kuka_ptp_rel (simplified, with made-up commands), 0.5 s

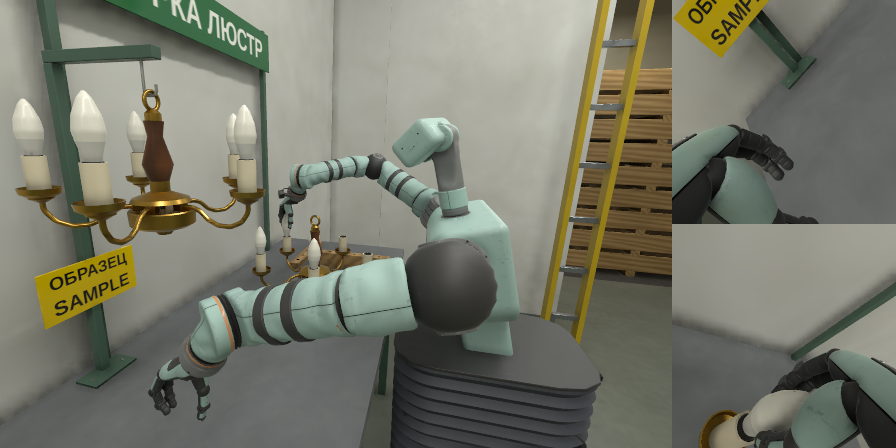R joints 126 61 -100 92 112 -103 129, 622 -218 211, 0 1 -100, 75 -67 -1, 28, tips 12 20 104, 20 60 105, 5 60 105. L joints 49 113 -53 108 104 -38 30, 498 482 86, 0 0 -100, -100 0 0, 45, tips 12 -10 104, 20 -68 105, 6 -68 105. Torso joints 153. Base. Camera 162 852 498, 25 -94 -24, -97 -26 2

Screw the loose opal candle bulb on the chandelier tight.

R: PTP_REL {A1 5.71, A2 -12.31, A3 -12.80, A4 -15.28, A5 22.62, A6 -13.28, A7 27.36}
R: GRIP(33.0)
R: SET_thumb({thumb_x -2.8, thumb_y -19.3, thumb_z 4.3})
R: SET_index({index_x 1.6, index_y 12.1, index_z 2.3})
R: SET_middle({middle_x 0.0, middle_y 11.0, middle_z 2.4})
L: PTP_REL {A1 -0.03, A2 0.16, A3 0.01, A4 0.25, A5 -0.20, A6 0.08, A7 0.24}
